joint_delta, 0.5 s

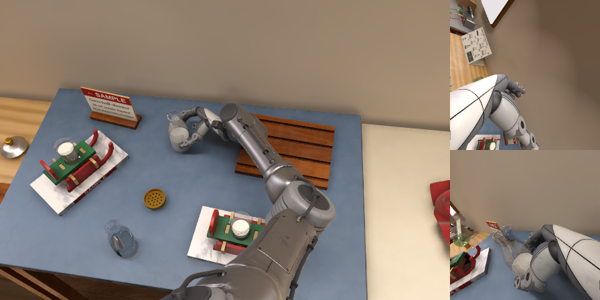R joints 36 36 -39 62 113 -35 -4, 724 -181 57, -8 84 -54, 100 9 0, 54, tips 13 14 134, 26 84 135, 7 85 135, -11 47 60. L joints 25 71 28 116 -101 76 -67, 551 349 654, 58 -80 -17, -72 -60 35, 104, tips 9 10 133, 25 -112 135, 6 -113 135, -11 -113 131. Torso joints 908. Camera 28 -282 996, 55 -2 -83, -11 -99 -5

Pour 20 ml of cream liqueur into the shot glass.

R500500500500500500499516t499492500i500511500m500510500r500498506
